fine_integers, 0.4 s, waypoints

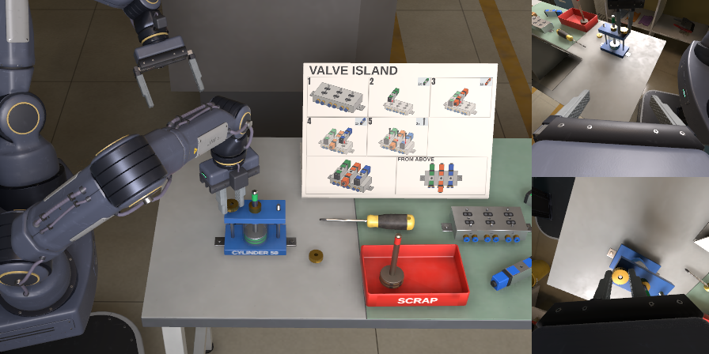R 464 -102 916, 0 0 -100, 95 31 0, 29. L 410 210 978, 16 -74 -65, -98 -16 -6, 110. Base. Camera 245 -1216 2037, 19 71 -68, 97 -26 0
46448,-10194,91573,-18425,-25427,14,2879,40986,21028,97849,18684,-16296,9104,11000,0,0,0

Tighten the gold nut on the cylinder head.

46504,-10257,91519,-24320,-19856,21,4379,40999,21029,97841,18684,-16300,9113,11000,14,-1,0
